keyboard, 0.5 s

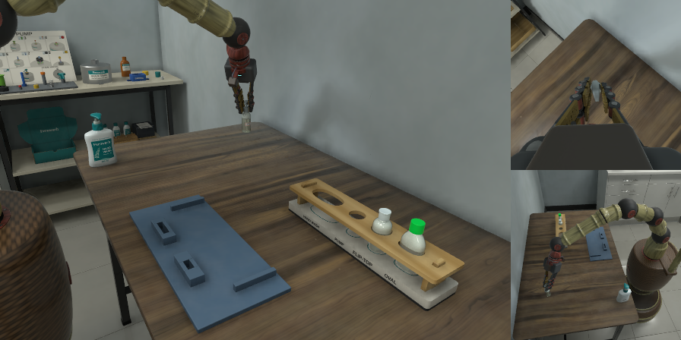R -26 317 1226, 10 88 46, 97 1 -22, 20. Base. Camera 465, 1 41 91, 100 -2 0

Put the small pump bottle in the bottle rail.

> d46 r20 s109 e15 x4
